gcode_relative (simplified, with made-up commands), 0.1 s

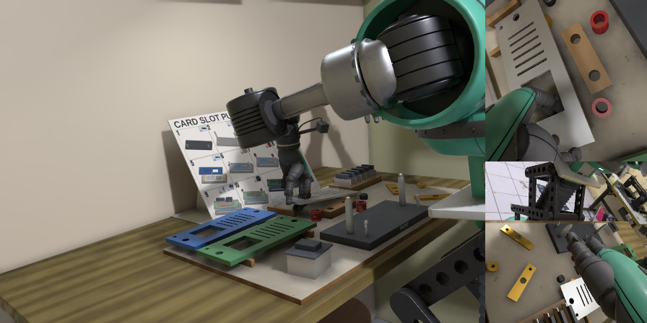R 476 -389 1004, -1 0 -100, -65 76 1, 30, tips 56 104 74, 27 143 97, 5 153 102, -18 142 101, -40 123 85. L 485 -12 853, -9 52 -85, -14 84 53, 34, tips 15 -27 124, 24 -73 125, 6 -78 126, -10 -42 56, -22 -42 51. Base. Camera -255 831 1178, 72 -67 -18, -69 -72 -9

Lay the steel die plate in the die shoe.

T1 G91 G1 X0.0 Y0.0 Z0.0 A0.0 B0.0 C0.0 S30.1
T2 G91 G1 X-0.2 Y0.2 Z2.0 A2.7 B0.6 C0.0 S33.6
T2 M100 (thumb) -0.5 2.4 0.5
T2 M100 (index) -0.1 -1.7 -0.1
T2 M100 (middle) 0.1 -2.0 0.0
